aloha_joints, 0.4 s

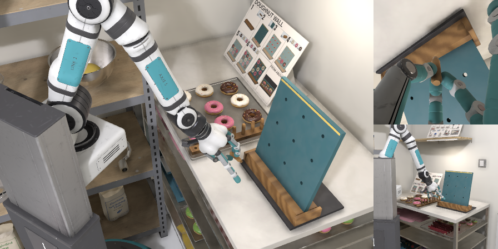R joints 59 15 142 -32 -17 11, 338 -384 137, 44 -43 -79, 66 -44 61, 7, tips 0 -11 146, 92 -30 144, 7 10 147, -7 9 147, -95 -31 143. Torso joints 734. Base. Camera -563 -835 1146, 62 43 -66, 54 -84 -3
[1.027, 0.260, 2.481, -0.556, -0.293, 0.193, 0.05, 0.000, -0.011, 0.146, 0.092, -0.030, 0.144, 0.007, 0.010, 0.147, -0.007, 0.009, 0.147, -0.095, -0.031, 0.143, 0.734, 0.000, 0.000, 0.000]

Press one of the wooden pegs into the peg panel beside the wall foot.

[1.311, 0.469, 2.376, -0.782, -0.732, 0.203, 0.14, 0.000, 0.021, 0.120, 0.090, -0.029, 0.145, -0.011, -0.014, 0.125, 0.010, -0.016, 0.125, -0.100, -0.033, 0.139, 0.734, 0.000, 0.000, 0.000]
